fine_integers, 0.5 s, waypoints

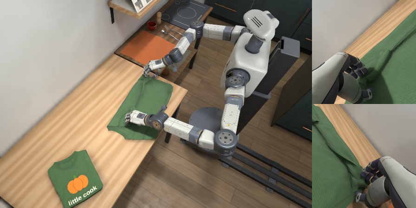R 573 152 832, 25 16 -95, 81 51 30, 36, tips 15 21 124, 21 73 126, 4 72 125, -13 73 121, -28 75 109. L 526 508 832, 31 3 -95, -95 12 -30, 37, tips 15 -21 124, 21 -72 125, 4 -72 126, -12 -73 122, -27 -75 109. Base. Camera 252 1053 1917, 15 -54 -83, -93 -37 7
57252,15182,83205,14355,25978,4042,3639,1513,2125,12422,2070,7301,12553,408,7227,12507,-1252,7315,12135,-2751,7508,10943,52573,50837,83161,-19089,21533,-2708,3682,1530,-2064,12416,2112,-7245,12523,413,-7247,12553,-1215,-7333,12189,-2722,-7540,10939,0,0,0

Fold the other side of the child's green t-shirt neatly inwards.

54567,15421,85797,14607,26288,3314,3642,1500,2132,12425,2061,7323,12511,399,7219,12523,-1256,7254,12189,-2797,7525,10940,48991,51030,87481,-19289,22087,-2205,3789,1528,-1990,12378,2052,-7185,12542,427,-7195,12541,-1250,-7348,12209,-2805,-7482,10924,1,0,-2
